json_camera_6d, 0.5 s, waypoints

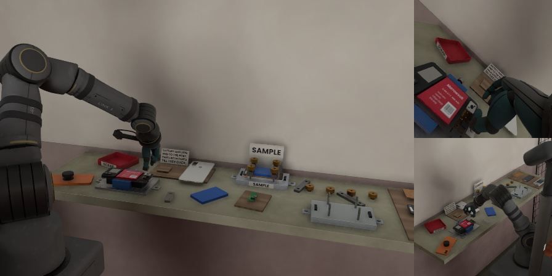R -173 91 1205, -11 94 32, 25 -29 93, 15, tips 14 20 91, 14 58 92, 5 36 62. Base. Camera 512, 2 -95 -30
{"arm": {"position": [-0.173, 0.091, 1.205], "rotation": [-0.963, -0.181, 0.199, 0.245, -0.286, 0.926], "gripper": 0.015, "thumb": [0.014, 0.020, 0.091], "index": [0.014, 0.058, 0.092], "middle": [0.005, 0.036, 0.062]}, "base": [0.000, 0.000, 0.000]}

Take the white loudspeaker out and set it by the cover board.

{"arm": {"position": [-0.181, 0.107, 1.211], "rotation": [-0.963, -0.183, 0.199, 0.245, -0.280, 0.928], "gripper": 0.015, "thumb": [0.014, 0.020, 0.091], "index": [0.014, 0.058, 0.092], "middle": [0.005, 0.036, 0.062]}, "base": [0.000, 0.000, 0.000]}
